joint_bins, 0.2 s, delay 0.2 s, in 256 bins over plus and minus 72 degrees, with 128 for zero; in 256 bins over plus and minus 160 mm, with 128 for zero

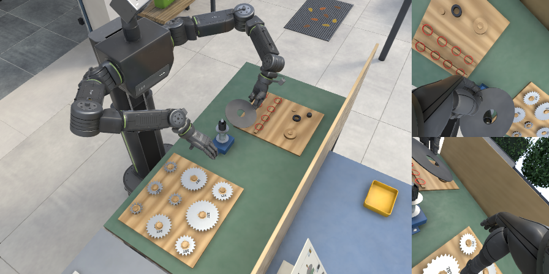R joints 119 40 -126 119 -115 43 -114, 505 -93 213, 0 0 -100, 90 44 0, 81, tips 13 -10 103, 18 89 104, 3 90 105, -11 90 102, -24 88 86. L joints 100 59 -107 92 125 -71 116, 512 201 226, -4 -93 -38, 8 -38 92, 0, tips 19 -56 91, 18 -63 106, 3 -60 104, -8 -27 57, -17 -29 51. Torso joints 792. Base. Camera 1067 -626 1259, -45 44 -78, 74 67 -4

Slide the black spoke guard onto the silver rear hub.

128 128 128 128 128 128 128 255 128 128 128 128 128 128 128 128 128 128 128 128 128 128 128 127 128 127 135 124 133 135 1 128 128 128 128 128 128 128 128 128 128 128 128 128 128 128 128 128 128 128
